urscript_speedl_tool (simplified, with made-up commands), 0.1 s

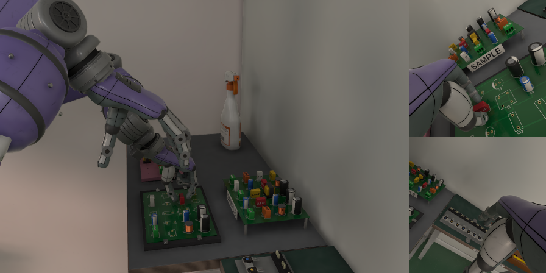R -95 261 576, 0 100 0, 99 0 15, 96, tips 15 -12 123, 21 106 124, 4 106 125, -13 107 122. L -61 514 907, 3 100 2, -97 4 -25, 10, tips 15 -29 124, 15 -64 125, 7 -44 66, -10 -41 60. Base. Camera 546, 0 37 93, 100 1 0

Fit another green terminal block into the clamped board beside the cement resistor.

right: speedl(in_tool([0.000, 0.000, 0.000, 0.00, 0.00, 0.00]), a=5)
right: rq_move(0)
right: set_thumb([0.000, 0.000, 0.000])
right: set_index([0.000, 0.000, 0.000])
right: set_middle([0.000, 0.000, 0.000])
right: set_ring([0.000, 0.000, 0.000])
left: speedl(in_tool([0.000, -0.002, -0.050, 0.00, 0.00, 0.00]), a=5)
left: rq_move(227)
left: set_thumb([0.000, 0.000, 0.000])
left: set_index([0.000, 0.000, 0.000])
left: set_middle([0.000, 0.014, 0.026])
left: set_ring([0.000, -0.002, 0.013])
set_base([0.000, 0.000, 0.00])
